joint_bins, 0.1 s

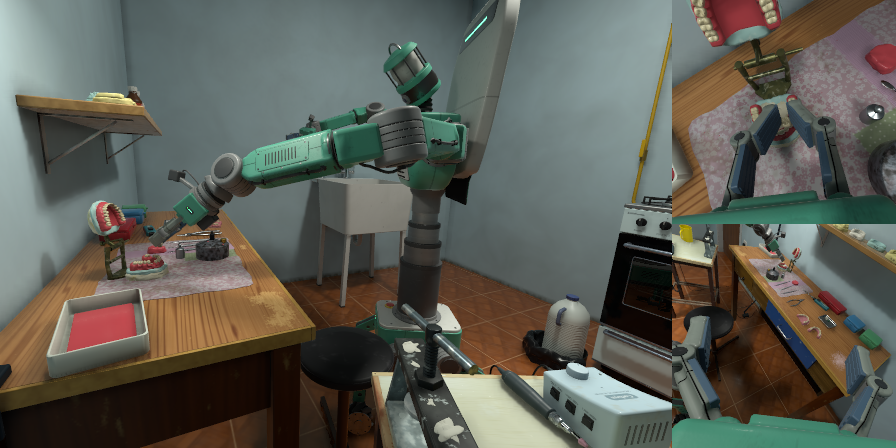R joints 145 49 20 90 24 -62 72, 548 -299 475, 17 94 -31, 98 -15 9, 116. L joints 89 65 76 77 65 30 36, 692 596 209, 76 9 -65, 11 -99 0, 9. Torso joints 216. Base. Camera 275 1230 391, 6 -98 -20, -100 -7 4

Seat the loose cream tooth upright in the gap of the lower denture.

128 128 128 128 128 128 128 255 126 124 128 121 140 123 113 15 128 128 128 128
